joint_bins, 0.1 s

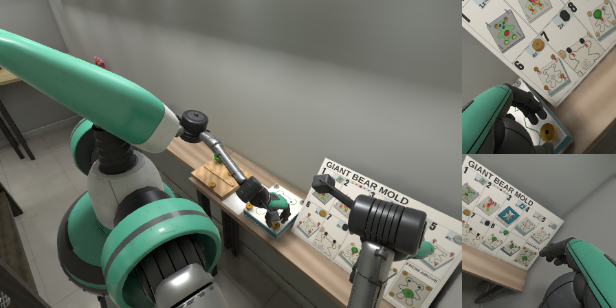R joints 2 66 46 128 78 -106 20, 338 -400 369, 0 0 -100, 100 0 0, 96, tips 15 -12 123, 21 106 124, 4 106 125, -13 107 122, -28 104 102. L joints 79 15 -100 106 37 -82 94, 414 -78 85, 0 0 -100, -100 8 0, 32, tips 15 -23 124, 24 -70 125, 6 -71 125, -10 -40 66, -22 -39 60. Torso joints 347. Base. Camera -12 -479 810, 42 68 -60, 83 -55 -3

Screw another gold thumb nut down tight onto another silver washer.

128 128 128 128 128 128 128 255 128 128 128 128 128 128 128 128 128 128 128 128 128 128 128 128 130 129 131 129 125 131 86 128 128 128 128 128 128 128 128 128 128 128 128 128 128 128 128 128 128 128
